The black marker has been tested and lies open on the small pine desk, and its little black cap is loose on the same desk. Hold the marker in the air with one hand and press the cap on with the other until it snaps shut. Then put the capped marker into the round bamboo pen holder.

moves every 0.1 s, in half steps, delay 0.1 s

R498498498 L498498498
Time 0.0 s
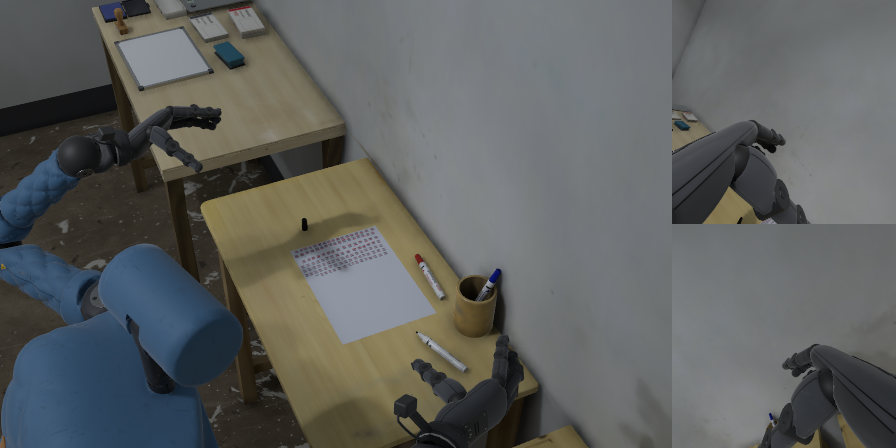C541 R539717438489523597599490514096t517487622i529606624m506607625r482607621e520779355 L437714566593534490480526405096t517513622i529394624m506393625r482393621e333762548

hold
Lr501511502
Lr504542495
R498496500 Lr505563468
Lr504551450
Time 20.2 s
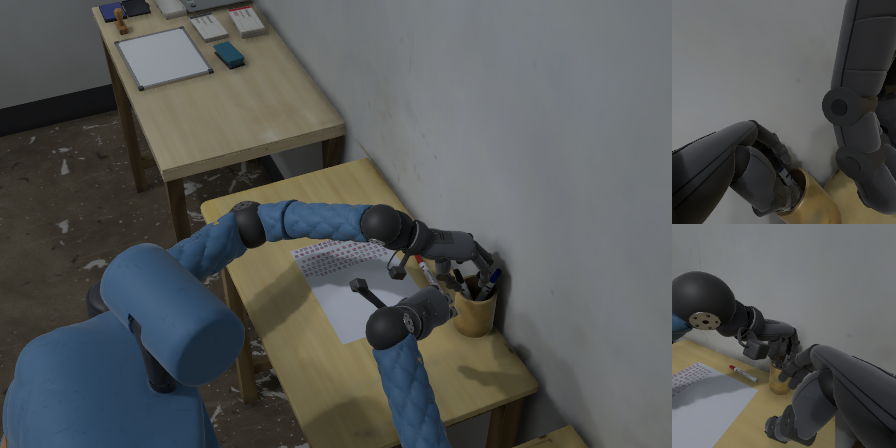C541 R529768507485584552587485548050t517514624i527580625m506580625r484580621e527769402 L558776534535594503407535494030t516477623i526430625m506430624r487460566e452765565

L470428498500500498500
L453428501501500494500
L435440508500500492500
L426452512500500490500e444492538
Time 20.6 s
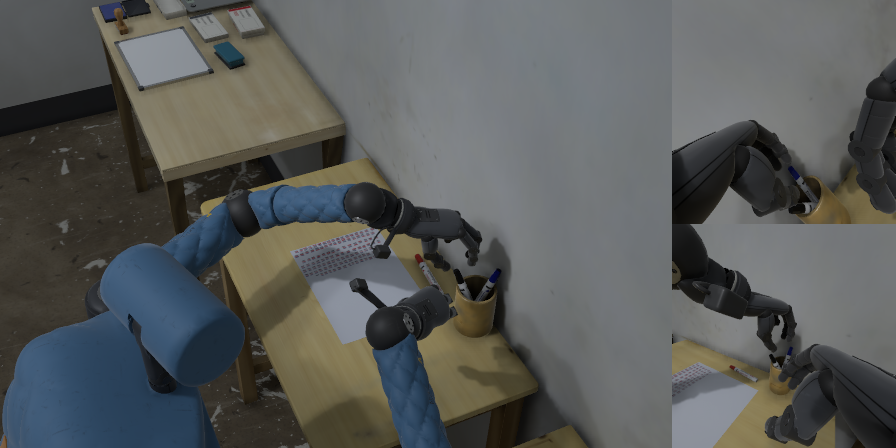C541 R529768507485584552586485548050t517514624i527580625m506580625r484580621e527769402 L550761534538592503408538494030t516477623i526430625m506430624r487459566e449760567

L424462514500500488500
L435468510500500490500
L450478507499500494500
L469486504501500496500
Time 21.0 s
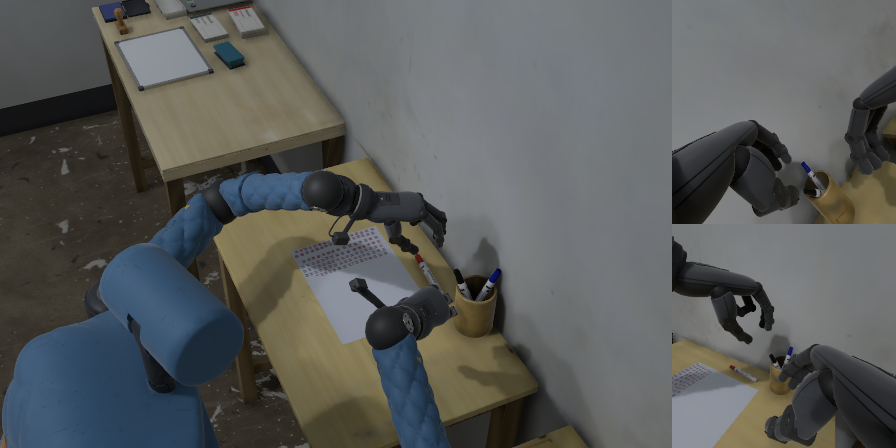C541 R529768507485584552586485548050t517514624i527580625m506580625r484580621e527769402 L535754537546589503411546494030t516477623i526430625m506430624r487459566e437758575

hold
hold
hold
hold
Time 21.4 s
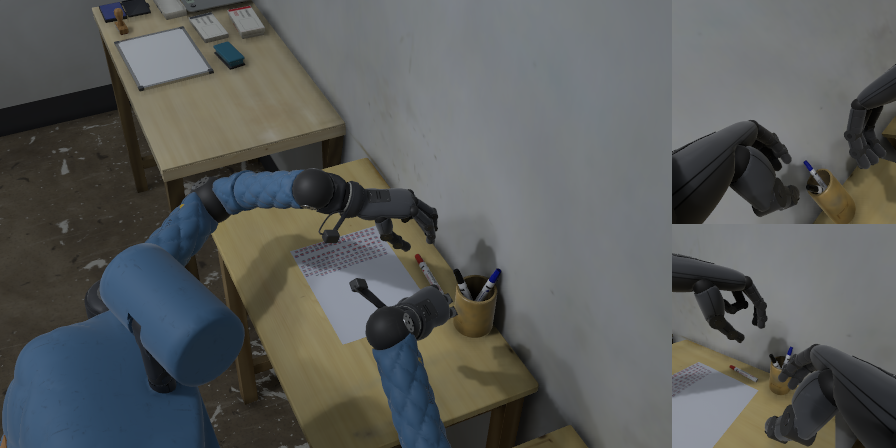C541 R529768507485584552587485548050t517514624i527580625m506580625r484580621e527769402 L533753538547588504412547494030t516477623i526430625m506430624r487459566e433758577

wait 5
L496496497
hold
hold
hold
hold
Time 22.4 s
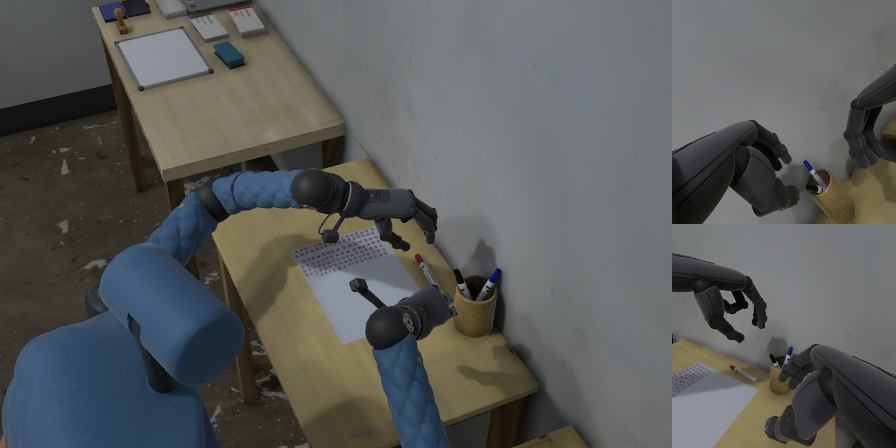C541 R529768507485584552586485548050t517514624i527580625m506580625r484580621e527769402 L532753538547588504412547494030t516477623i526430625m506430624r487459566e433758577

hold
hold
hold
hold
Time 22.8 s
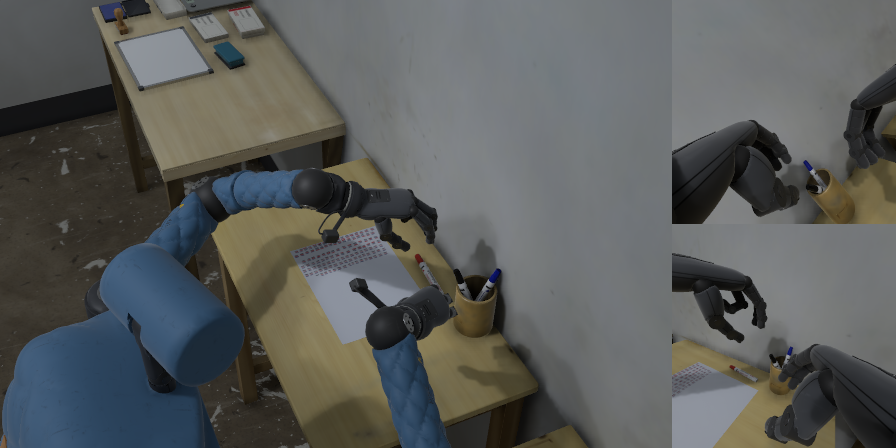C541 R529768507485584552587485548050t517514624i527580625m506580625r484580621e527769402 L532753538547588504412547494030t516477623i526430625m506430624r487459566e433758577

done
